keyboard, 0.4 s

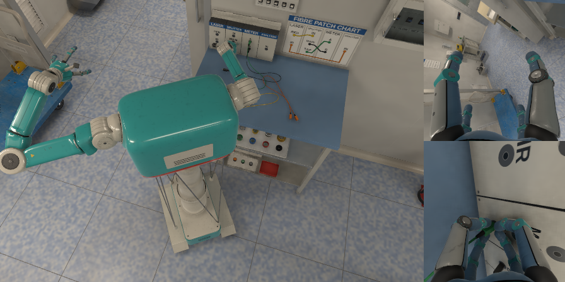R 113 1310 1385, 23 64 73, 82 -53 20, 12, tips 0 -16 120, 9 0 118, 0 9 118, -20 0 122. L -588 936 900, 11 47 88, 91 30 -27, 126, tips 0 73 123, 73 0 123, 0 -73 123, -73 0 123. Base. Camera 1364, -1 87 49, 100 1 0

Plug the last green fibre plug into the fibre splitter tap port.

R> a3 r7 s8 q1 z16 thumb 0 -6 2 index 17 0 4 middle 0 12 4 ring -5 0 1
